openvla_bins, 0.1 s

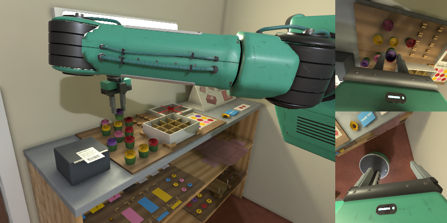R 570 -206 1019, -4 94 33, 82 -15 55, 110. L -196 -9 839, 0 93 37, 66 -28 69, 33. Base. Camera 1195, 4 -94 -33

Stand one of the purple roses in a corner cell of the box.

128 128 128 128 128 128 255 145 126 135 130 128 126 76 128 128 128
